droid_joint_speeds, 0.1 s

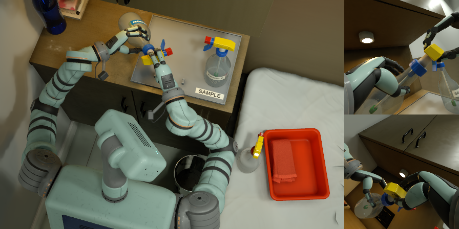R joints 72 21 -17 138 36 -89 62, 536 5 1036, 70 54 -46, 43 20 88, 18, tips 10 28 103, 20 57 104, 4 59 104. L joints 65 36 -3 122 71 -69 58, 597 59 995, 32 -77 -55, -71 18 -68, 29, tips 8 -21 104, 20 -61 105, 2 -66 105. Torso joints 70. Base. Camera 0 -189 2150, 33 8 -94, 26 -97 0

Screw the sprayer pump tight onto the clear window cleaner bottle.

[0.16, -0.48, -0.24, -0.06, -0.48, -1.14, 1.52, 0.96, 0.000, 0.000, 0.000, 0.000, 0.000, 0.000, 0.000, 0.000, 0.000, 0.00, -0.01, -0.01, -0.01, -0.01, 0.00, -0.01, 0.82, 0.000, 0.000, 0.000, 0.000, 0.000, 0.000, 0.000, 0.000, 0.000, 0.002, 0.000, 0.000, 0.00]
